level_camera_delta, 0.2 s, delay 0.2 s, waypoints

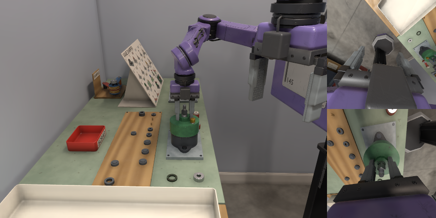R 62 390 817, 0 100 0, 100 0 -3, 37. L 189 168 395, 0 100 0, -51 0 86, 94. Base. Camera 500, -1 41 91, 100 3 0

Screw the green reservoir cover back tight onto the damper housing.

R501500501500633500491 L500500501 B500500500
